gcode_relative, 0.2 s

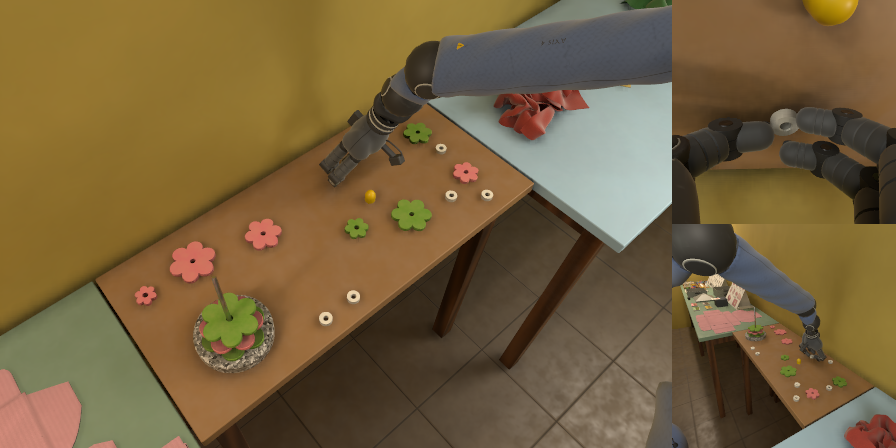R 476 -955 14, 44 -7 -90, 50 85 18, 10, tips 0 -20 159, 15 19 160, -15 7 159. Base. Camera 378 -192 893, 8 -57 -82, -99 -13 0

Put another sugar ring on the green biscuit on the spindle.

G91 G1 X6.7 Y18.2 Z26.1 A0.0 B0.0 C0.0 S0.0
